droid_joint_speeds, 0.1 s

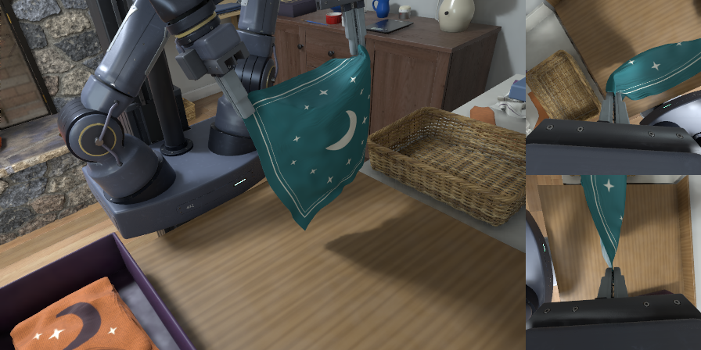R joints -86 65 -116 97 -117 -97 67, 403 -38 325, 22 29 -93, 98 -5 22, 2. L joints -54 1 -34 92 -22 82 -14, 408 206 356, 22 0 -98, -55 -83 -12, 2. Torso joints 462. Base. Camera 860 -319 558, -69 46 -55, 60 79 -10

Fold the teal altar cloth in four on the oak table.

[-0.14, 0.02, -0.05, -0.20, -0.25, -0.09, 0.09, 1.00, -0.01, -0.19, 0.03, 0.14, -0.06, 0.05, -0.30, 0.98, 0.000, 0.000, 0.000, 0.00]
